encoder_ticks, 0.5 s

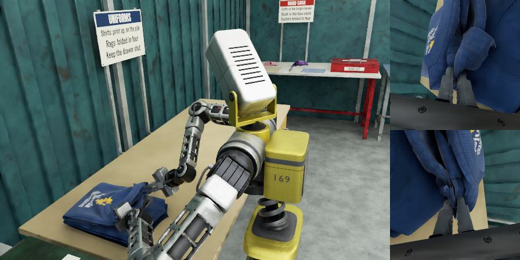R joints 89 17 -127 113 14 -82 35, 488 -60 912, 86 0 -52, 52 0 86, 9. L joints 34 57 -64 117 7 -31 -20, 489 144 911, 77 -45 -46, -51 1 -86, 8. Torso joints 448. Base. Camera -169 885 1620, 39 -84 -37, -92 -40 -5
3063,2242,597,3334,2213,1117,2446,9,2432,2695,1319,3378,2127,1694,1818,8,448,0,0,2048

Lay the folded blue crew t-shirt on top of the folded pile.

3005,2245,604,3339,2160,1073,2447,6,2360,2694,1345,3386,2042,1706,1854,5,447,0,0,2048
